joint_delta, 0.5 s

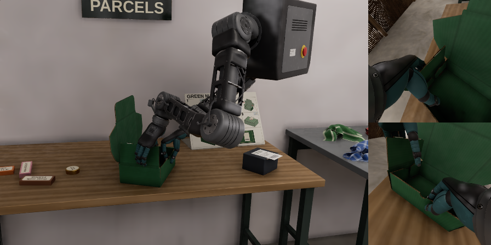R joints 46 11 -100 88 13 -42 73, 351 166 58, -13 21 -97, 79 61 3, 0, tips 16 40 124, 22 53 125, 5 50 125, -12 47 122. L joints -23 31 -10 127 1 -93 121, 349 307 123, 27 -31 -91, 0 -95 32, 78, tips 15 -1 124, 21 -95 126, 4 -93 125, -12 -94 122. Torso joints 498. Base. Camera -553 1281 597, 58 -78 -25, -80 -60 3

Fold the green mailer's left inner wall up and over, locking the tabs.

R499501499496500502500500t498534481i497477487m499494498r500496498 L503497496498498499500499t500500500i499503500m500500500r500500500 B500500500
